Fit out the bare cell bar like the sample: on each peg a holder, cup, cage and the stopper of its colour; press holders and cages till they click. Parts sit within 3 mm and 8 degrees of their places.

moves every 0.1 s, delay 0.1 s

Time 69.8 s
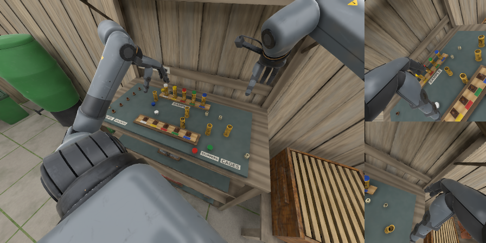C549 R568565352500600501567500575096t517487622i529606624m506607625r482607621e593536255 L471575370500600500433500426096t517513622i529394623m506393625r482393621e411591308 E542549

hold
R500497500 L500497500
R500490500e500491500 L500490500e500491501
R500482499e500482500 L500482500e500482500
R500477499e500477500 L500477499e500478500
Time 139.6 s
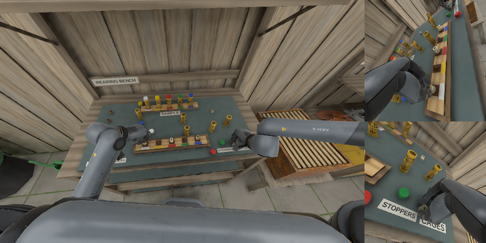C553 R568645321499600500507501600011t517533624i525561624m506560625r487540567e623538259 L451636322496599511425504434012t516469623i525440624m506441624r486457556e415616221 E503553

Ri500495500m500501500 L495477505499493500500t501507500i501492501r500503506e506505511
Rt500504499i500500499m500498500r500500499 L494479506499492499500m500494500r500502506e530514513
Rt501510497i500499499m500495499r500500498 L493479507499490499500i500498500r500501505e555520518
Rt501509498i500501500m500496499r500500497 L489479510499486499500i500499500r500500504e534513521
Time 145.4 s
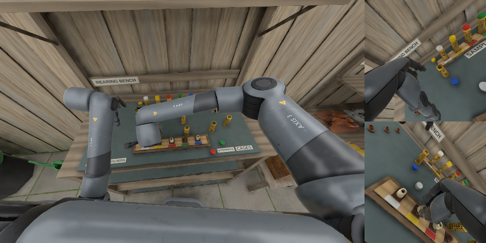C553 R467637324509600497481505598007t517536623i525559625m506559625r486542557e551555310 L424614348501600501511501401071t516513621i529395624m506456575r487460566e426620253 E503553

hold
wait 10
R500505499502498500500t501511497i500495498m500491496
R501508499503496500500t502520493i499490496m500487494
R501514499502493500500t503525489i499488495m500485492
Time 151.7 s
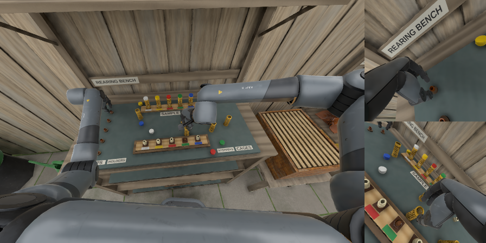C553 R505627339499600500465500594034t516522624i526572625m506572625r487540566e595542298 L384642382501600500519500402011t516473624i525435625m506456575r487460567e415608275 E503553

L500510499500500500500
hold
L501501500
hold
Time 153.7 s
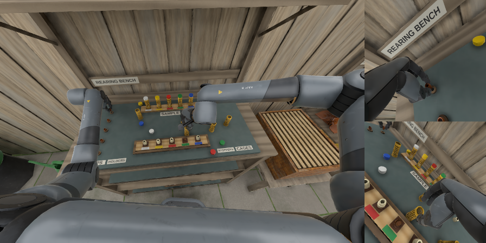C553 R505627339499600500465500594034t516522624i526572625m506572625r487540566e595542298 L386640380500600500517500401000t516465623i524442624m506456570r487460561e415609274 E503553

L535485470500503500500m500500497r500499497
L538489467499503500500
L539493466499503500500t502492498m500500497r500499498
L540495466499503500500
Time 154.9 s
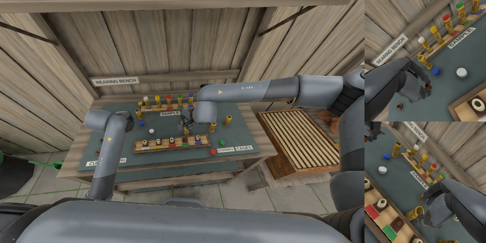C553 R505627339499600500465500594034t516522624i526572625m506572625r487540566e595542298 L435631338500600500505500400000t516465623i524442624m506455563r486458557e428622235 E503553

L534501471e502497475
L528500476499502499500
L520500483500502499500
L513501490
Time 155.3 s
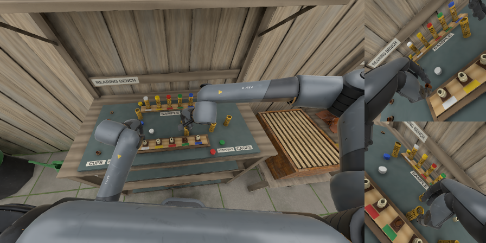C553 R505627339499600500465500594034t516522624i526572625m506572625r487540566e595542298 L448631326500600500502500400000t516465623i524442624m506455563r486458557e429621224 E503553

L508501494
L504500496499501500500
L502500498
hold
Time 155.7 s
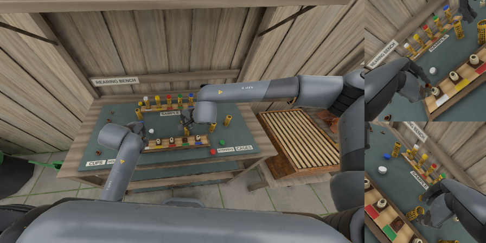C553 R505627339499600500465500594034t516522624i526572625m506572625r487540566e595542298 L451631323500600500501500400000t516465623i524442624m506455563r486458557e430620221 E503553

hold
R500505500 L498504500500499499500
R500510500 L497507499
R499514499499500500500 L498507499
R499515499 L500506500
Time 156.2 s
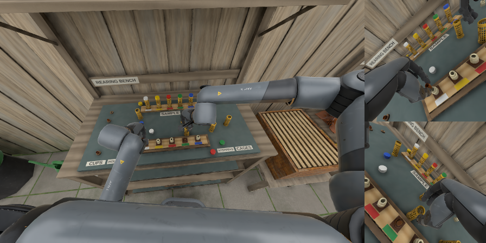C553 R505629339499600500465500594034t516522624i526572625m506572625r487540566e594544298 L450633323501600499501499400000t516465623i524442624m506455563r486458557e430620220 E503553

R500513500 L500505500
R500508500 L500504499
L500503499
R500501500 L500504500
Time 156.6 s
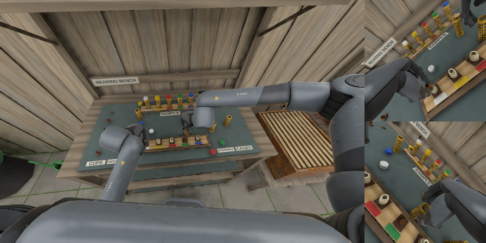C553 R505634338499600499465501594034t516522624i526572625m506572625r487540566e593547299 L450635323501600499501499400000t516465623i524442624m506455563r486458557e430620218 E503553

hold
hold
hold
L500501500t503494498i499505498r500499500
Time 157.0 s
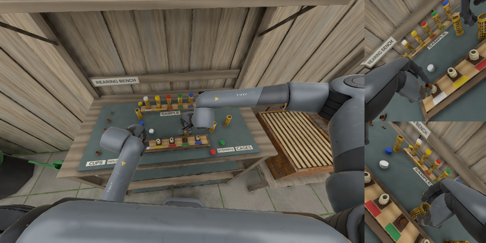C553 R505634339499600499465500594034t516522624i526572625m506572625r487540566e593547299 L450636323501600499501499400000t516465623i524442624m506455563r486458557e430620218 E503553

Lt503495499i500504499m500500501
L500501499r500500501
L500501500t502496499i500504499m500500502
L500501500t501497499m500501502r500501502
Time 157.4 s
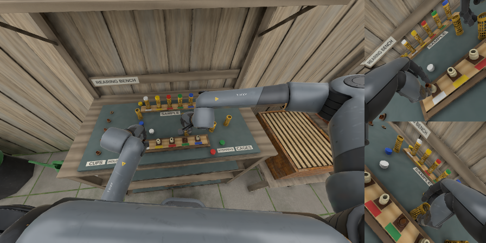C553 R505634339499600499465500594034t516522624i526572625m506572625r487540566e593547299 L450637323501600499501499400000t517465623i525441624m506455564r486457557e430620218 E503553

Lt501498499i500503499m500501503r500501502
Lr500501502
Lm500500502r500501502
Rt500503500i500497500m500497500
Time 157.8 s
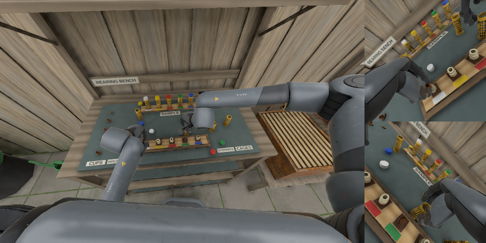C553 R505634339499600499465500594034t516522624i526572625m506572625r487540566e593547299 L450637323501600499501499400001t518466623i525441624m506456567r487458559e430620218 E503553

Rt500506500i500495500m500494500 Lt500499500i500501500m500500499r500500499
L500500500500499500500t500501500i500499500m500500499
Rt500505500i500495500m500494500 Li500499500
Rt500504500i500495500m500494500 L500499500t500502500i500498500
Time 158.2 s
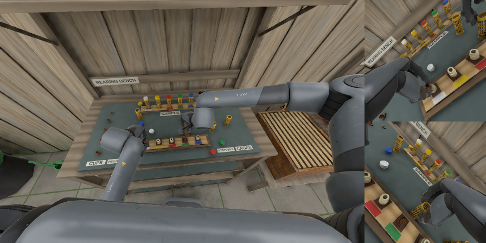C553 R505634339499600499465500594023t516527624i525567625m506566625r487540566e593547299 L450637323501600499502499400002t517467623i525440625m506456567r487459559e430620218 E503553

Rt500501500i500495500m500494500 L500490500t500503500i500497500
Rt500499500i499495500m500500499 L496481499t500506500i501494500m500500501r500500501
Rt501505499i500499500m500498499 L480484496t500508500i501492500m500500504r500501504
Rt501511497i500499499m500497498r500500498 L463493493t500507500m500500506r500501506
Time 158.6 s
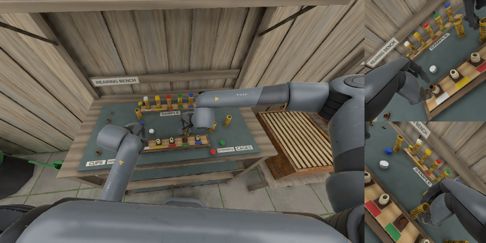C553 R505634339499600499465500594021t516525624i525563625m506564625r487540566e593547299 L449632323501600500502500400009t517471623i525436625m506456567r487459559e430620219 E503553

Ri500499499m500496499r500500497 L451500490i500496500m500500506r500501505
Rt501508498 L446504489r500500504e494491480
Rt501506499i500496499r500500497 L444507489m500500502e495492482
R501499500r500500497 L445507489m500500501
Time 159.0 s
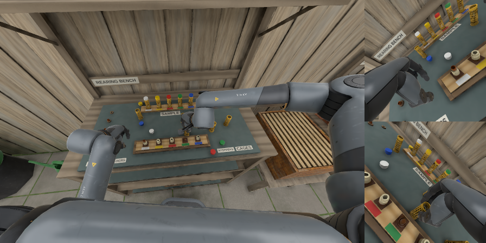C553 R505635339499600499465500594019t517529623i525565625m506564625r487540564e593547299 L428633319501600500502500400017t517477623i526431625m506456574r487460566e426617213 E503553

R500492500t500506499 L445507490
R497483499500499500500i500497499r500500497 L446506490
R490475497 L451505490501501500500
R482470494500498499500 L458504491
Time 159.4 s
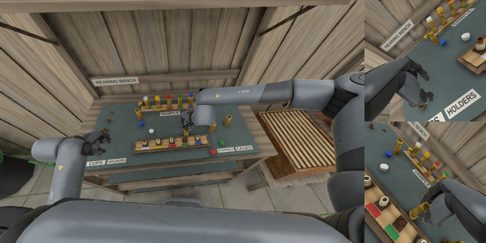C553 R504630338499600499464500593019t516528624i525564625m506564625r487540560e594545298 L404635314501600500502500400017t517477623i526431625m506456574r487460566e421613208 E503553

R471470490500496499500r500501499 L467502493
R461474489500496500500 L476501496
R455481487500496500500 L487500498
R452486486500496500500 L496500500
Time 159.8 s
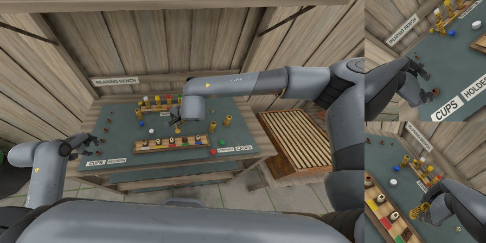C553 R490618334499600499460500591019t516528624i525564624m506564625r487541559e587540302 L391636312501600500501500400017t517477623i526431625m506456574r487460566e416611207 E503553

R452490486500496500500
R452492486500496501500
R452495485500496501500
R454497485500496500500
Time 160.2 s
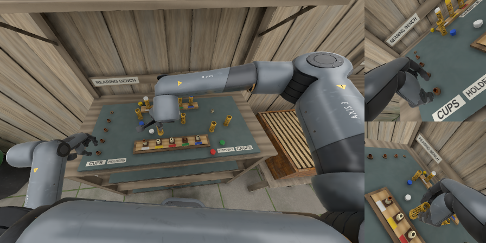C553 R469614328499600499454501589019t516528624i525564624m506564625r487541559e570540308 L391636312501600500501500400017t517477623i526431625m506456574r487460566e416611206 E503553

R460499487500497500500
R467499490500497501500
R475499493
R483499495500498500500
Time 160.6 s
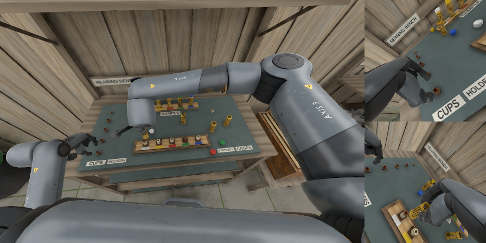C553 R453613323499600499450501587019t516528624i525564624m506564625r487541559e554541310 L391637312501600500501500400017t517477623i526431625m506456574r487460566e416611207 E503553

R491500497
hold
R500500500501500501500
hold
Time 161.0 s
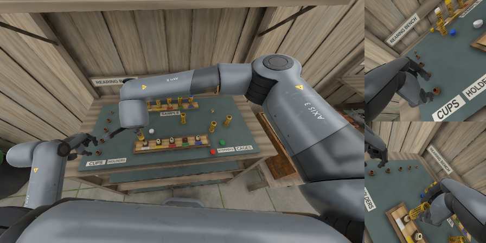C553 R450613322500600499449501586019t516528624i525564624m506564625r487541559e549542310 L391637312501600500501500400017t517477623i526431625m506456574r487460566e416611207 E503553

hold
R502501499502500499500 L501509500t500498500i500501500
R502504498504500498500 L501517500t500496500i500504500
R501515498503500498500 L500519500499500501500
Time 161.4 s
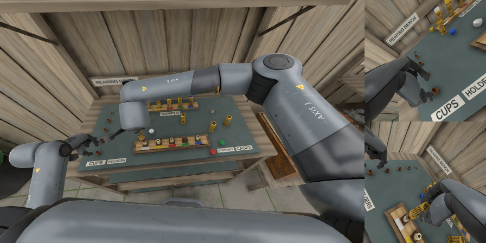C553 R450614322500600501449499586019t516528624i525564624m506564625r487541559e549542310 L391639312501600500501500400016t517476623i526431625m506456574r487460566e416611206 E503553

R501524499e495515501 L500517500t499501500i500499500
R501524500e497515501 L500514500500500500500t500497499i500503499m500500499r500500499
R501518500 L500509500t500500501i500501500m500500501r500500501
R500514500 L500505499t500499500m500500501r500500501
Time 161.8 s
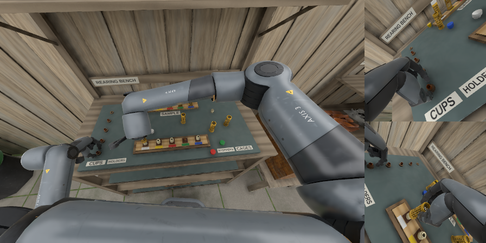C553 R450622322501600503449498586019t516528624i525564624m506564625r487541559e547545310 L391646312501600499501499400012t517473623i525434624m506456574r487460566e418611206 E503553

R500512499 L500501499t500496499i500504499m500500499r500500499
R500511500 Lt500499500i500500501m500499500r500500499
R500510500 Lt500498500i500501500m500500499
R500509500 Lt500495499i500503499m500500498r500500499
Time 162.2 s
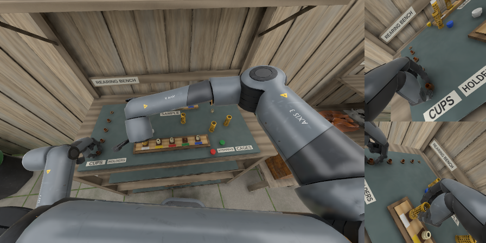C553 R450628322501600503449498586019t516528624i525564624m506564625r487541559e546548310 L391646312501600500501500400009t517471623i525436625m506456574r487460566e419611206 E503553

R500507500 Lt500501500i500499500m500500501r500500501
R500504500 Li500498501
Lt500504501
hold
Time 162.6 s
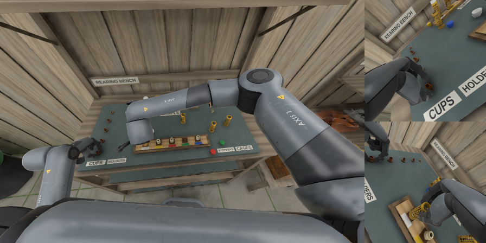C553 R450630322501600503449498586019t516528624i525564624m506564625r487541559e546550310 L391646312501600500501500400009t517471623i525435625m506456575r487460567e419611206 E503553

hold
R501500500500501500500t501505499i500498500m500497499r500501500
Rt500502500i500499500m500499500
R500500500500501500500t500499500i500501500m500501500r500499500
R500499500t500499500i500501500m500501500r500499500
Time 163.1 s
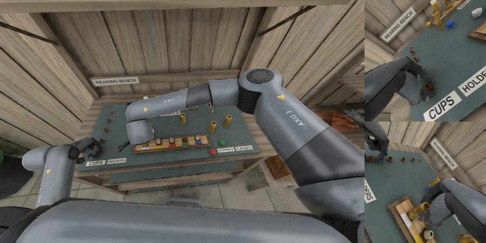C553 R450630322501600503450498586020t516528624i525564625m506564625r487542558e546550310 L391646312501600500501500400011t517473623i525435625m506456575r487460567e419611206 E503553

R500492500t500498500i500502500m500502500
R500484499t500498500i500503500m500503500
R503482495499500500500t500495500i501506500m500507500r500500501
R506486491498500501500t500494500i501507500m500508500r500499504
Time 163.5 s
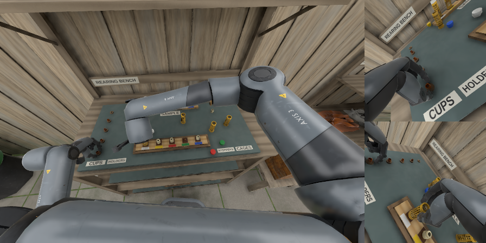C553 R450627321501600503450498587024t516525624i525566625m506566625r487541559e546548310 L391646312501600500501500400011t517473623i525435625m506456575r487460567e419611206 E503553

R508494487498500501500m500506499r500499506
R508500487497500501500r500500506
R505504492498500501500i500501500r500500504
R502507497t501500500
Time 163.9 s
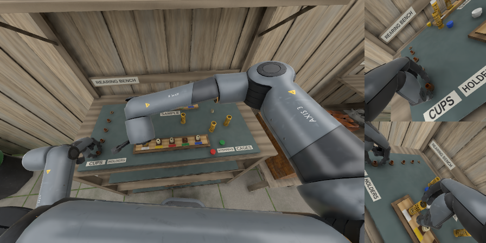C553 R453623317500600500450500587037t516520624i526573625m506574625r487540564e549546310 L391646312501600500501500400011t517473623i525435625m506456575r487460567e419611206 E503553

R501510500500498500500r500500501
R501512501500496500500
R503516501499493499500i500501500
R504518501499493498500i500502501m500502502
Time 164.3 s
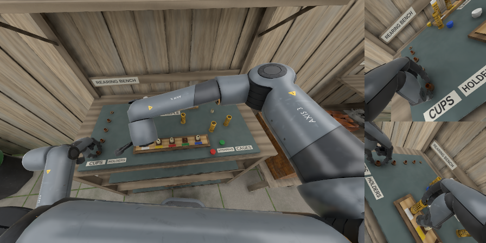C553 R453625317498600500448499585036t517520624i526572624m506573623r487540566e550547311 L391646312501600500501500400011t517473623i525435625m506456575r487460567e419611206 E503553

R502518499498500498500
R501516498497508497500i500503502
R500508498497508497500m500504503
R502499500m500504503e499500500
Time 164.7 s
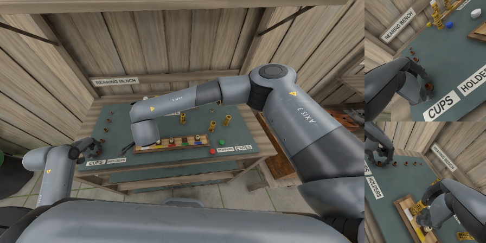C553 R453626317496600502448497585036t517520624i526572624m506572623r487540566e550547311 L391646312500600500501500400011t517473623i525435625m506456575r487460567e418612207 E503553

R507491504497502497500i500504501e507498501
R514486510498504498500i500502500e513493501
R527486518499505500500i500499499m500499499 L501499500e502502501
R538491525500506500500
